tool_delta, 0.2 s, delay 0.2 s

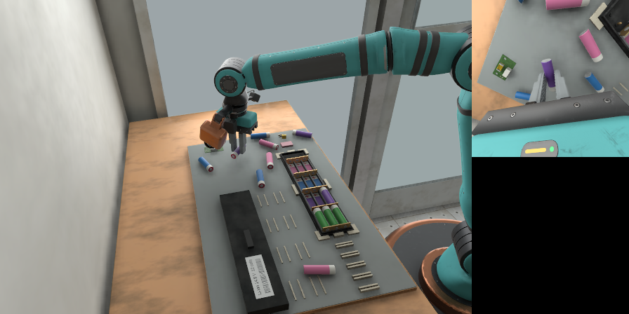R -27 587 862, 1 100 1, 88 0 -47, 18. Camera 648, -3 58 81, 100 6 0

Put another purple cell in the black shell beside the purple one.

R479575496498509579497
